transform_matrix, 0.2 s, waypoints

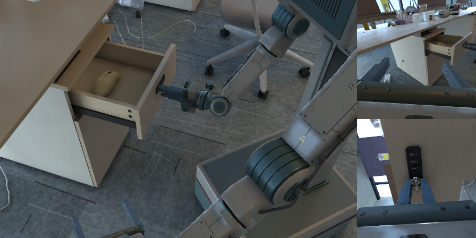R 330 -346 604, 71 -70 0, 0 0 -100, 18. L 690 109 788, 4 -99 -11, -98 -1 -22, 110. Camera 713 555 1611, -28 -58 -77, -90 44 0
right matrix: -0.703 0.003 0.711 0.330 -0.711 0.000 -0.703 -0.346 -0.002 -1.000 0.002 0.604; gripper: 0.018
left matrix: -0.214 -0.976 0.036 0.690 -0.119 -0.011 -0.993 0.109 0.969 -0.217 -0.114 0.788; gripper: 0.110

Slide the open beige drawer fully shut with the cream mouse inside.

right matrix: -0.703 -0.006 0.711 0.332 -0.711 -0.001 -0.703 -0.347 0.005 -1.000 -0.004 0.605; gripper: 0.000
left matrix: -0.215 -0.976 0.037 0.690 -0.119 -0.011 -0.993 0.110 0.969 -0.218 -0.114 0.788
